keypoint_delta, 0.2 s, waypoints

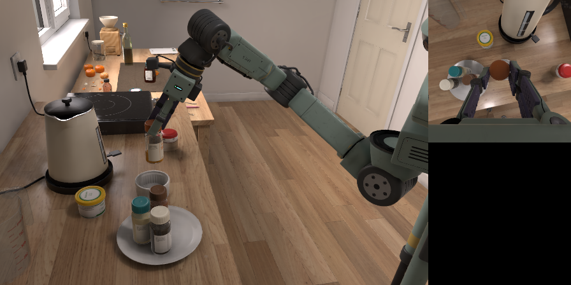R -120 356 744, -47 88 1, 3 0 100, 38. Camera 574, 2 47 88, 100 -4 0

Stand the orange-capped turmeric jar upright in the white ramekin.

R491532517499499538497499464
